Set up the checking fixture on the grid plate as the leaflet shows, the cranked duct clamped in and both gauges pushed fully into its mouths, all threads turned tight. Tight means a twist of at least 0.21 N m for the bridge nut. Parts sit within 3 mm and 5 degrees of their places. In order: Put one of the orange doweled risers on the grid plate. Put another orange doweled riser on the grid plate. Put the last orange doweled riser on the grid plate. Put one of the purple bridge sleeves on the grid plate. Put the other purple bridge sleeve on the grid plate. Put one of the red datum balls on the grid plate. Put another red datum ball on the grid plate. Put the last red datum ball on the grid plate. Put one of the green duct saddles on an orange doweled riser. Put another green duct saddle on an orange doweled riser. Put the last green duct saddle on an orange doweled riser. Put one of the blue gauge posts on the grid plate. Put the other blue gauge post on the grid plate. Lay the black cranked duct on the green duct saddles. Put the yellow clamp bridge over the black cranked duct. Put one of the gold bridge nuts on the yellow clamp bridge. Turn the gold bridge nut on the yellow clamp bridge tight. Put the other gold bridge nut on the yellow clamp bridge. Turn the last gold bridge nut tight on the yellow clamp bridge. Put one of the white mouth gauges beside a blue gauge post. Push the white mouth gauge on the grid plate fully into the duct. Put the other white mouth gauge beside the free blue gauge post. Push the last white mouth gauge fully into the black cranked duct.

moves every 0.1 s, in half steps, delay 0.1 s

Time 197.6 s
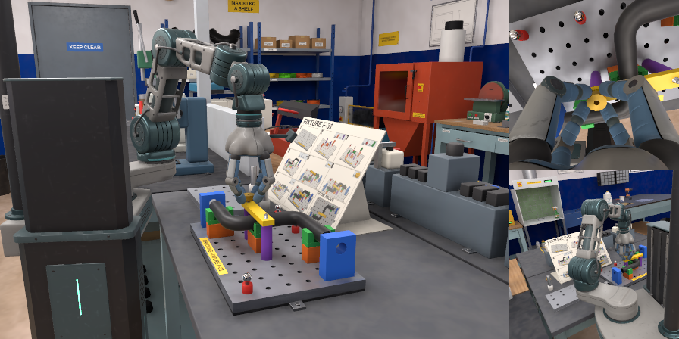C513 R496566486500600500436500423026t500482655i524500657m500527658r478500657e447481535

Rm500501500
Rt500497501i502500500m500500499r496500500
Rt500495502m500499499
R500498500t500495502
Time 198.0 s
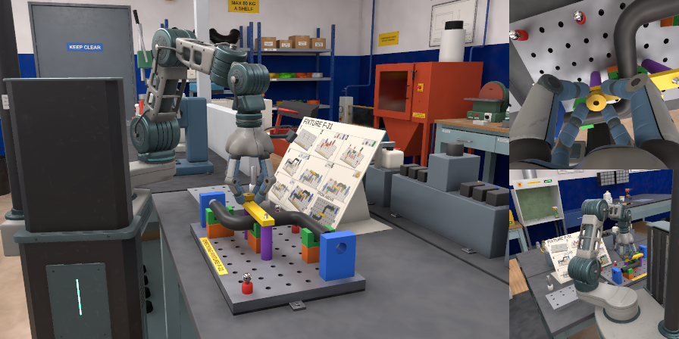C513 R496566486500600500436500423032t500477655i527500657m500529658r475500657e447481535

hold
R500498500t500498501r499500500
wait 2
R499500497t500505500i495500500m500495500r505500500
R498500493t500505500
